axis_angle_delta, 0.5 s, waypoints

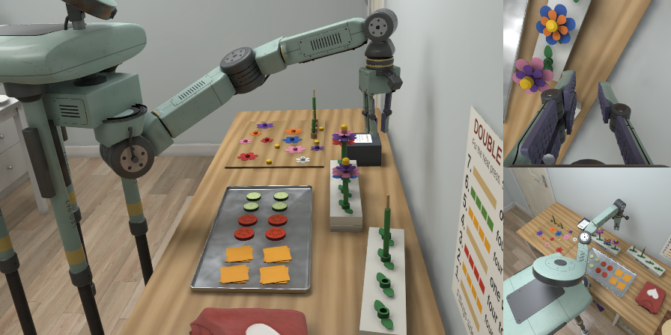R 791 272 1047, 0 0 -100, 78 63 0, 25. Base. Camera 995 -943 1479, -38 83 -40, 92 39 -7

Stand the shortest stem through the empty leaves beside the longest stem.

position: 0.0 -0.2 0.0; rotation: 0.58 -0.78 -0.25 0.1
base: -3.9 6.4 16.3
